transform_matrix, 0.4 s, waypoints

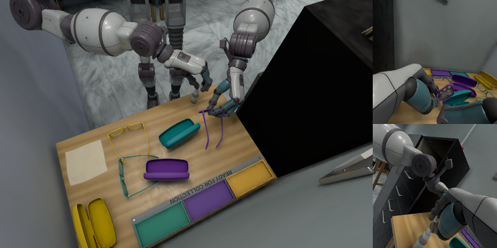R 460 136 124, 18 34 -92, 43 82 38, 5, tips 22 45 151, 34 67 154, 9 73 155. L 563 172 106, 30 -65 -70, -92 -38 -4, 0, tips 21 -47 152, 33 -64 155, 9 -65 154. Base. Camera 908 -6 743, -42 10 -90, 11 99 6
right matrix: -0.885 0.428 0.182 0.460 0.465 0.818 0.338 0.136 -0.004 0.384 -0.923 0.124; gripper: 0.005; thumb: 0.022 0.045 0.151; index: 0.034 0.067 0.154; middle: 0.009 0.073 0.155
left matrix: 0.243 -0.923 0.298 0.563 -0.657 -0.382 -0.650 0.172 0.714 -0.038 -0.699 0.106; gripper: 0.000; thumb: 0.021 -0.047 0.152; index: 0.033 -0.064 0.155; middle: 0.009 -0.065 0.154
base: 0.000 0.000 0.000

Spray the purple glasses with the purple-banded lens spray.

right matrix: -0.885 0.428 0.182 0.461 0.465 0.819 0.335 0.136 -0.005 0.381 -0.924 0.123; gripper: 0.000; thumb: 0.022 0.057 0.148; index: 0.033 0.061 0.152; middle: 0.008 0.060 0.149
left matrix: 0.242 -0.923 0.298 0.564 -0.657 -0.382 -0.650 0.172 0.714 -0.038 -0.699 0.107; thumb: 0.024 -0.072 0.142; index: 0.030 -0.050 0.149; middle: 0.008 -0.054 0.148
